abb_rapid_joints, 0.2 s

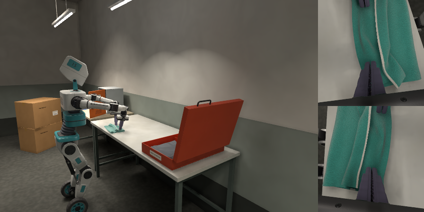R joints 81 31 -96 80 -78 69 -40, 499 -89 829, -11 31 -94, 99 -7 -13, 2. L joints 81 26 -96 71 -75 72 -51, 516 84 829, -14 -30 -94, -99 6 13, 3. Torso joints 356. Base. Camera -321 -2170 1512, 53 83 -19, 84 -54 1
T_ROB_R: MoveAbsJ [81.3,30.6,-96.2,79.8,-78.1,68.7,-39.8], vmax, fine, tool0;
T_ROB_R: g_MoveTo 2.5;
T_ROB_L: MoveAbsJ [81.5,25.7,-96.1,70.7,-75.1,72.4,-51.2], vmax, fine, tool0;
T_ROB_L: g_MoveTo 2.7;
Set_torso [355.8];
Set_base [0.0,0.0,0.0];

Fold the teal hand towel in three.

T_ROB_R: MoveAbsJ [81.2,32.4,-96.5,83.4,-78.6,68.1,-38.0], vmax, fine, tool0;
T_ROB_R: g_MoveTo 6.2;
T_ROB_L: MoveAbsJ [81.4,27.7,-96.2,74.7,-75.7,71.9,-49.3], vmax, fine, tool0;
T_ROB_L: g_MoveTo 6.3;
Set_base [0.1,0.0,0.0];
